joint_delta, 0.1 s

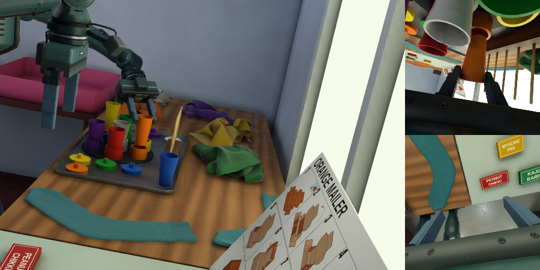R joints 93 79 -76 113 -83 105 -145, 378 -381 1033, 0 0 -100, 0 -100 0, 110. L joints 51 68 -69 113 97 -31 147, 468 172 901, 40 -70 -59, 87 49 2, 43. Torso joints 377. Base. Camera 610 -1281 1292, 2 96 -27, 98 3 18

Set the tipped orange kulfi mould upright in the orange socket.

L493497498495499506494498 B500500500
